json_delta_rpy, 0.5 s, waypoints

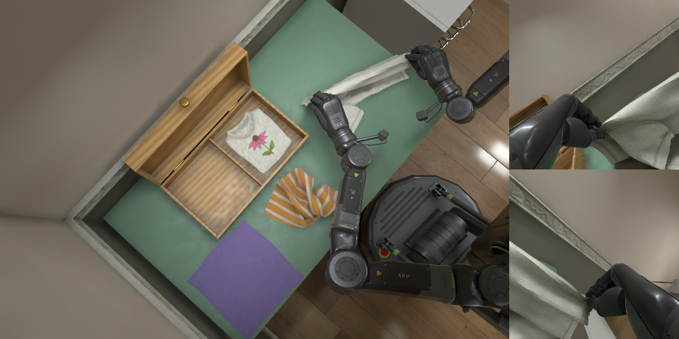R 561 -159 894, 64 -23 -73, 69 -24 68, 0, tips 15 41 124, 22 51 126, 4 48 126, -12 47 121, -28 49 109. L 654 119 893, 64 -23 -73, -69 24 -68, 0, tips 14 -38 125, 22 -53 126, 1 -51 126, -12 -47 121, -28 -49 109. Base. Camera 506 540 2115, 11 -11 -99, -70 -72 0

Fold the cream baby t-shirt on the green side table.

{"right": {"position": {"x": -28.8, "y": 10.4, "z": -8.1}, "rotation": {"roll": 0.0, "pitch": 0.1, "yaw": 0.0}, "thumb": {"thumb_x": 5.9, "thumb_y": 35.8, "thumb_z": -19.8}, "index": {"index_x": -3.7, "index_y": -22.5, "index_z": -11.0}, "middle": {"middle_x": 1.0, "middle_y": -10.3, "middle_z": -5.6}, "ring": {"ring_x": 0.0, "ring_y": -0.1, "ring_z": 0.0}, "little": {"little_x": 0.1, "little_y": 0.0, "little_z": 0.0}}, "left": {"position": {"x": -30.0, "y": 10.6, "z": -8.3}, "rotation": {"roll": 0.0, "pitch": 0.1, "yaw": 0.0}, "thumb": {"thumb_x": 5.8, "thumb_y": -39.7, "thumb_z": -21.0}, "index": {"index_x": -3.0, "index_y": 24.7, "index_z": -11.9}, "middle": {"middle_x": 4.2, "middle_y": 12.8, "middle_z": -6.9}, "ring": {"ring_x": 0.1, "ring_y": -0.3, "ring_z": -0.4}, "little": {"little_x": 0.2, "little_y": -0.5, "little_z": 0.0}}, "base": {"forward": 0.2, "left": 0.4, "turn_left": 0.0}}
